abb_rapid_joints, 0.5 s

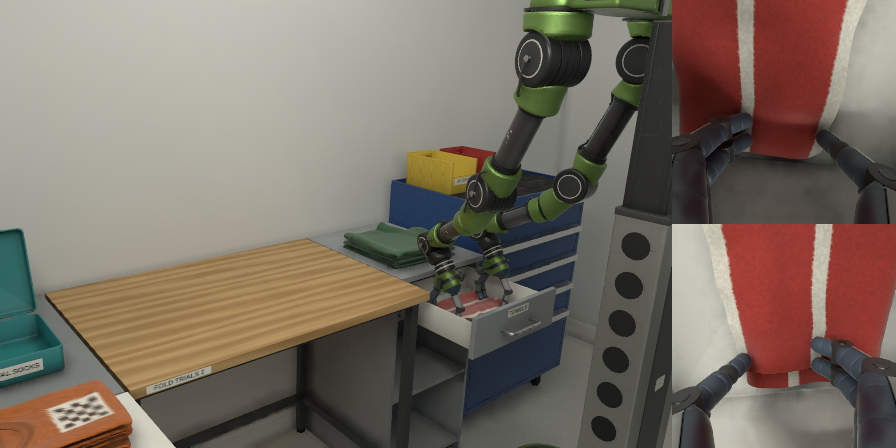R joints -9 15 46 6 -100 9, 425 -160 698, 1 -1 -100, 100 -1 1, 59, tips 0 -41 145, 12 35 146, -12 35 146. L joints -19 21 36 12 -95 16, 430 75 697, 2 0 -100, -100 1 -2, 63, tips 0 41 145, 12 -39 146, -12 -39 146. Torso joints 732. Base. Camera -672 1460 1497, 73 -62 -28, -64 -77 3
T_ROB_R: MoveAbsJ [-8.6,15.0,46.2,5.7,-99.9,8.6], vmax, fine, tool0;
T_ROB_R: g_MoveTo 59.0;
T_ROB_R: Set_thumb [0.0,-41.3,145.0];
T_ROB_R: Set_index [11.5,34.7,146.4];
T_ROB_R: Set_middle [-11.5,34.9,146.3];
T_ROB_L: MoveAbsJ [-19.4,21.3,36.2,11.7,-94.8,15.8], vmax, fine, tool0;
T_ROB_L: g_MoveTo 63.1;
T_ROB_L: Set_thumb [0.0,41.0,144.6];
T_ROB_L: Set_index [11.5,-39.4,145.9];
T_ROB_L: Set_middle [-11.5,-39.0,146.4];
Set_torso [731.6];
Set_base [0.0,0.0,0.0];

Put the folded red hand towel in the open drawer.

T_ROB_R: MoveAbsJ [-8.8,13.0,49.2,5.8,-100.8,8.8], vmax, fine, tool0;
T_ROB_R: g_MoveTo 39.1;
T_ROB_R: Set_thumb [0.0,-27.2,143.8];
T_ROB_R: Set_index [11.5,24.2,145.4];
T_ROB_R: Set_middle [-11.5,24.8,145.3];
T_ROB_L: MoveAbsJ [-19.8,18.9,40.3,12.0,-96.3,16.4], vmax, fine, tool0;
T_ROB_L: g_MoveTo 24.8;
T_ROB_L: Set_thumb [0.0,15.9,139.7];
T_ROB_L: Set_index [11.5,-20.2,143.8];
T_ROB_L: Set_middle [-11.5,-20.0,143.2];
Set_base [0.1,0.2,0.0];
